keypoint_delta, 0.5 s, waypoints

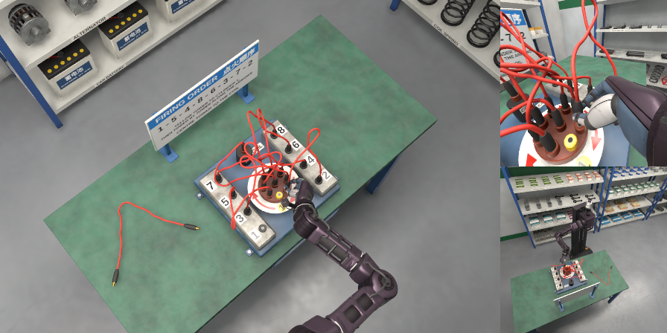R 140 1598 583, -53 72 46, 62 -4 78, 2, tips 15 29 104, 13 51 105, 6 38 53, -9 36 47, -18 35 42. Base. Camera 1744, 1 93 38, 100 -1 0

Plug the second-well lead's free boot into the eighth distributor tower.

R500502499503501505498501498t499527487i505473486m500500500r501499500l501499501 B500500500
